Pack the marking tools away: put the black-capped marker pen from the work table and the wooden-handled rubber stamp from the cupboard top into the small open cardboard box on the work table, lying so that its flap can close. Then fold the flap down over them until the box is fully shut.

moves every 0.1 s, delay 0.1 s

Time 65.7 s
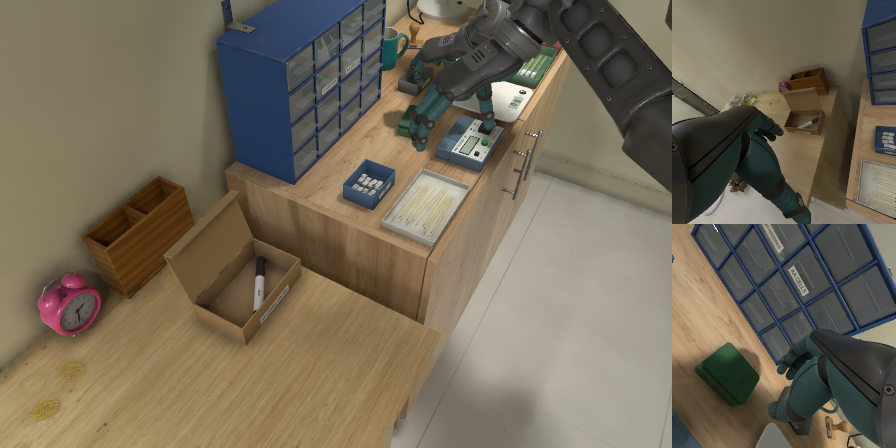C546 R553671529504594532404494529040t515520624i524574625m507574625r490540566e600559563 L540620413500600500597500524096t515512623i521394624m504394625r487393622e587580330

R502498556506496498500
R502498554506496498500
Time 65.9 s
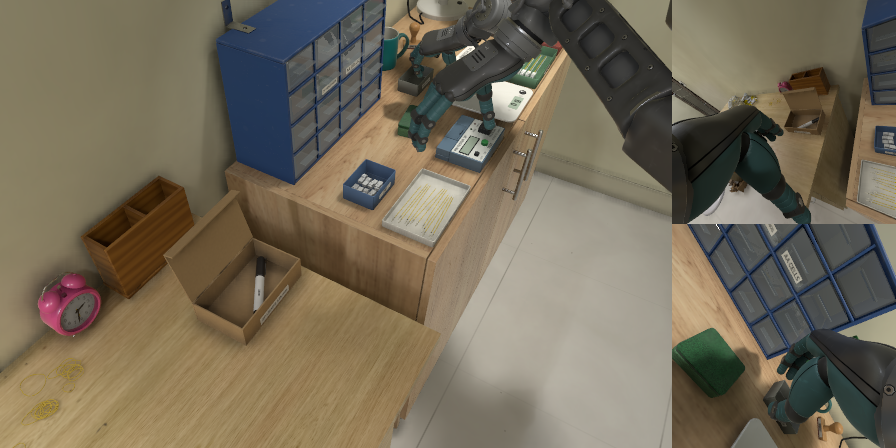C546 R554670541504593537403494525040t515520624i524574625m507574625r490540566e599552561 L540620413500600500597500524096t515512623i521394624m504394625r487393622e587580330

R501498553506496498500
R501498554506496497500e496482493
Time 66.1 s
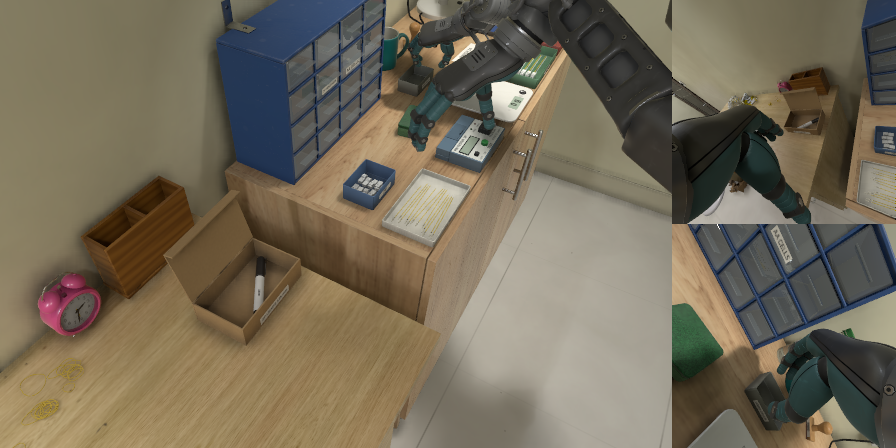C546 R554670555504591542402495522040t515520624i524574625m507574625r490540566e598543559 L540620413500600500597500524096t515512623i521394624m504394625r487393622e587580330

R501498555506496497500e496487494
R502498554506496498500e498492496
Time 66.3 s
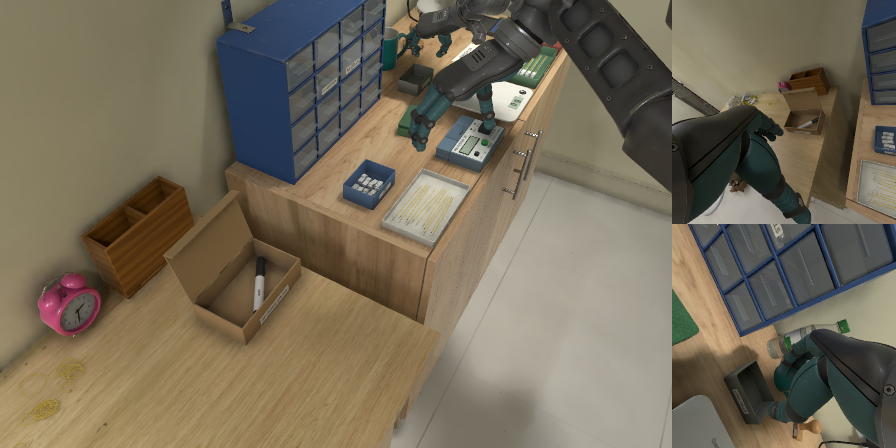C546 R554670564505589545402496519040t515520624i524574625m507574625r490540566e597542558 L540620413500600500597500524096t515512623i521394624m504394625r487393622e587580330

R502499553506496498500e500497499
R502499553506496498500e501501501
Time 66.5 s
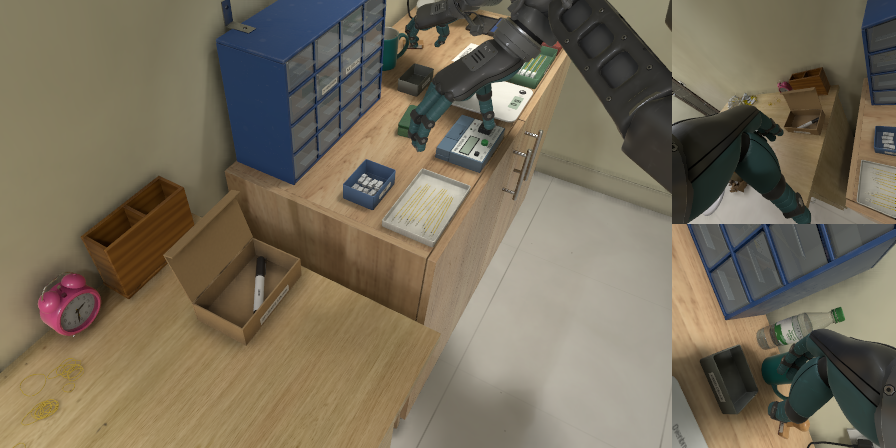C546 R555669576505587549401496516040t515520624i524574625m507574625r490540566e597540557 L540620413500600500597500524096t515512623i521394624m504394625r487393622e587580330

R502499553506496498500e501504502
R503500553506496497500
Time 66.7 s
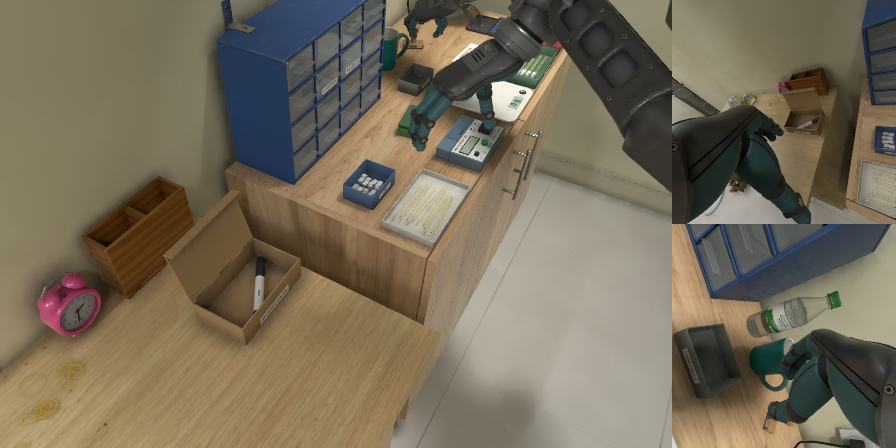C546 R555669588504585553401497513040t515520624i524574625m507575625r490540566e597540557 L540620413500600500597500524096t515512623i521394624m504394625r487393622e587580330

R505502553506496497500
R506503550506496498500
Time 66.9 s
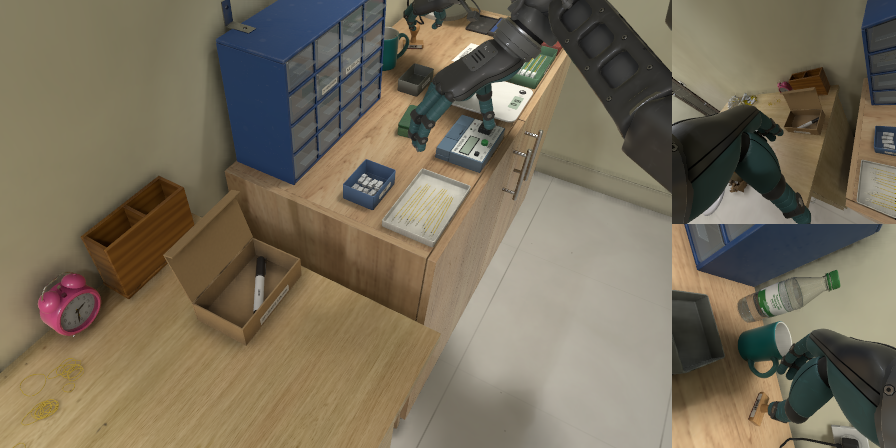C546 R556669599505582556400499510040t515520624i524574625m507574625r490540566e597541558 L540620413500600500597500524096t515512623i521394624m504394625r487393622e587580330

R505503531
hold
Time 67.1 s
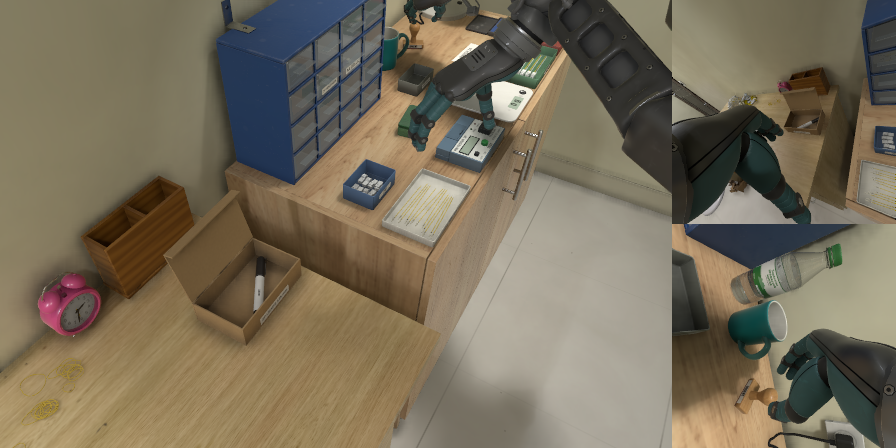C546 R557670609504580560400500507040t515520624i524574625m507574625r490540566e599544559 L540620413500600500597500524096t515512623i521394624m504394625r487393622e587580330

hold
hold
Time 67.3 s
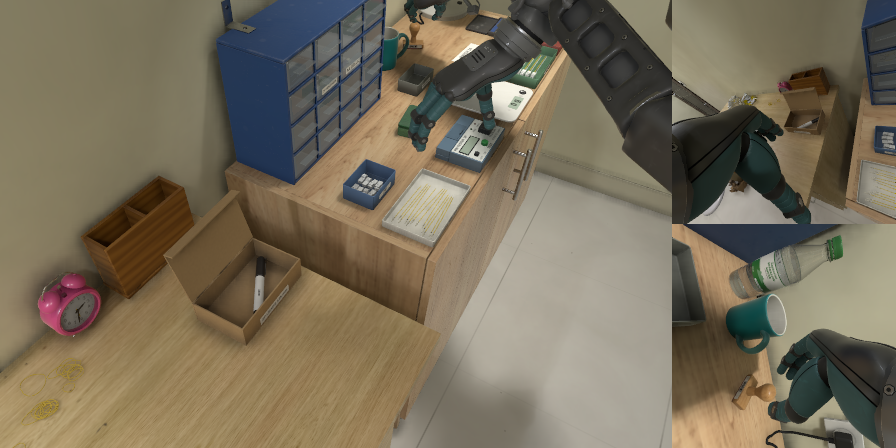C546 R557670610504580560400500507040t515520624i524574625m507575625r490540566e599545560 L540620413500600500597500524096t515512623i521394624m504394625r487393622e587580330

hold
hold
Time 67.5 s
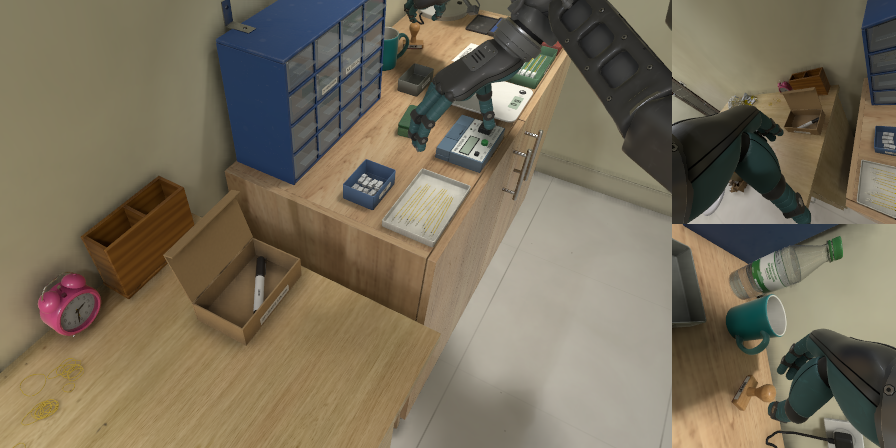C546 R557670610504580560400500507040t515520624i524574625m507574625r490540566e599545560 L540620413500600500597500524096t515512623i521394624m504394625r487393622e587580330

R499499499
hold
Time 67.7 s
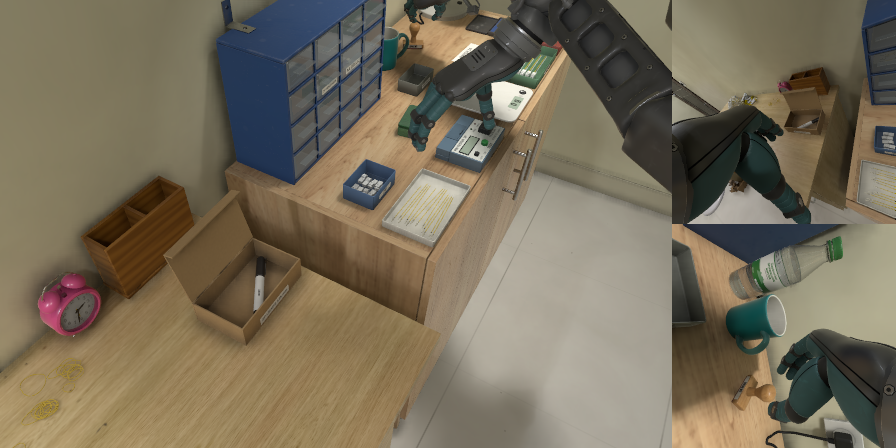C546 R557670610504580560400500507040t515520624i524574625m507574625r490540566e599545560 L540620413500600500597500524096t515512623i521394624m504394625r487393622e587580330

hold
hold
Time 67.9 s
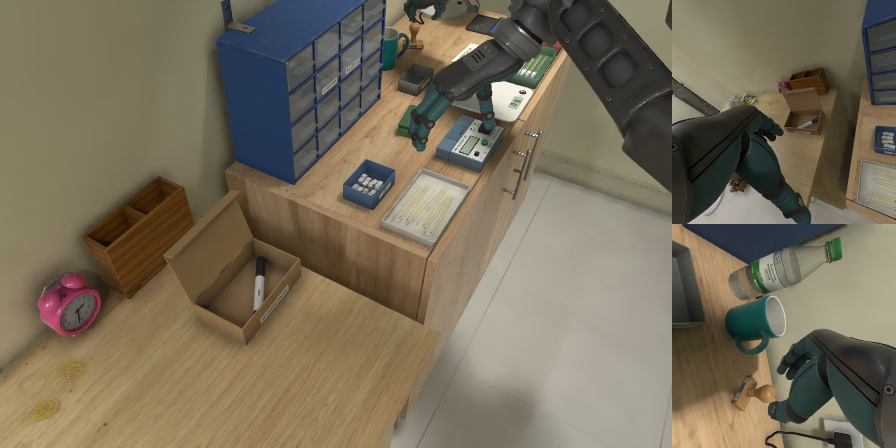C546 R557670610504580560400500507040t515520624i524574625m507574625r490540566e599545560 L540620413500600500597500524096t515512623i521394624m504394625r487393622e587580330

R497511510500497500500
R494521520500495500500
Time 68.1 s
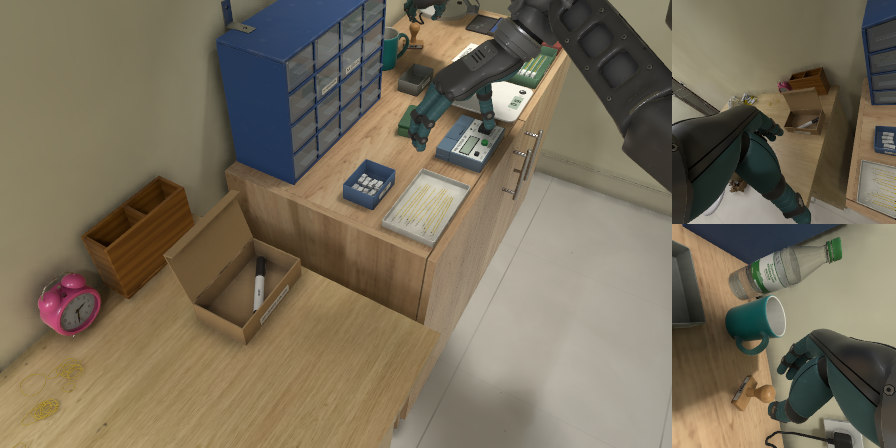C546 R556671611503580560400500505040t515520624i524574625m507575625r490540566e600547561 L540620413500600500597500524096t515512623i521394624m504394625r487393622e587580330

R494526522500495500500
R494526519500496500500t500501500i500499500
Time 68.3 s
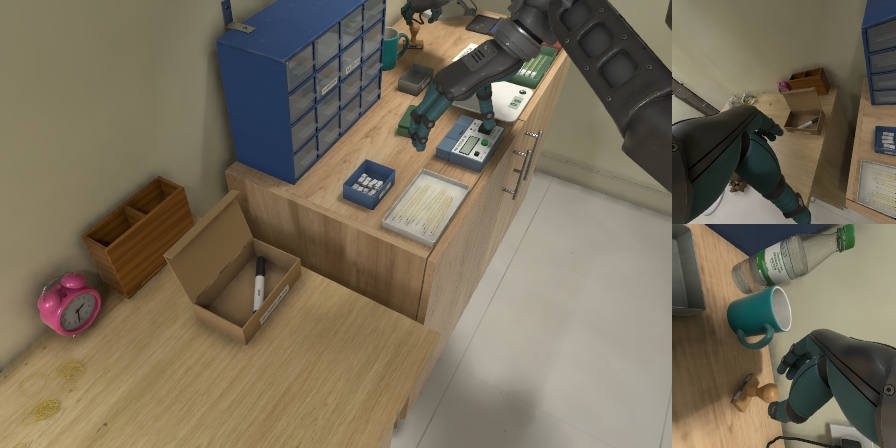C546 R555675615502580560400500503040t515520624i524574625m507575625r490540566e601551562 L540620413500600500597500524096t515512623i521394624m504394625r487393622e587580330

R496526514m499499500
R498525510m499500500
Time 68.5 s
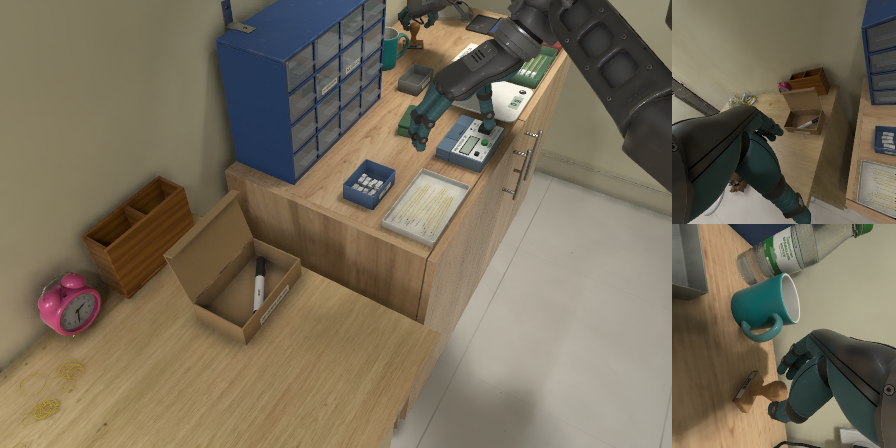C546 R554681619500580560400500500039t515520624i524574625m507574625r490540566e603558564 L540620413500600500597500524096t515512623i521394624m504394625r487393622e587580330

R499522507t500506499i500497499m500497499
R500518505t500502500i500498500m500497500
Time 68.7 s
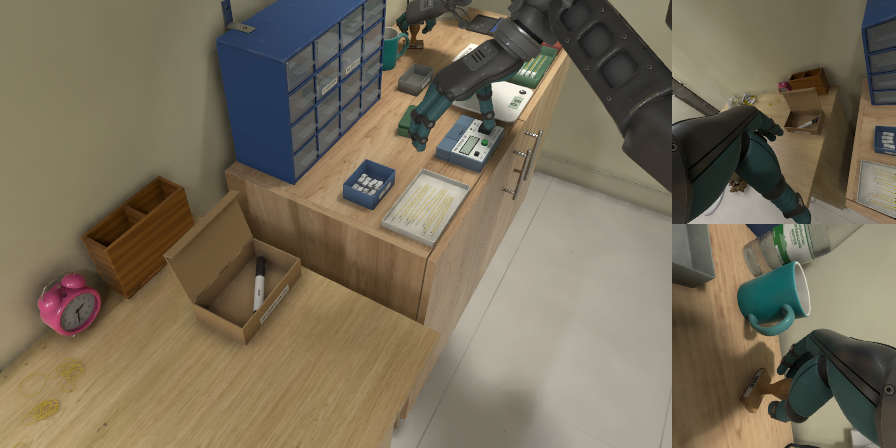C546 R553686621500580560400500500038t515521624i524573625m506574625r490540566e605564564 L540620413500600500597500524096t515512623i521394624m504394625r487393622e587580330

R500510503t500505499i500497500
Rt500499500i500501500m500501500
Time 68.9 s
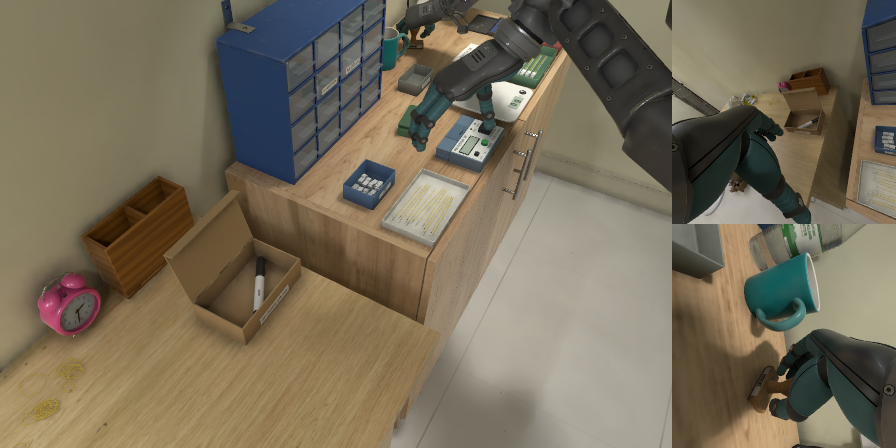C546 R553690622500580560400500500032t515524624i524571625m506571625r490540566e606570565 L540620413500600500597500524096t515512623i521394624m504394625r487393622e587580330

Ri500501500m500500501
Rt500503500i500494500m500494500
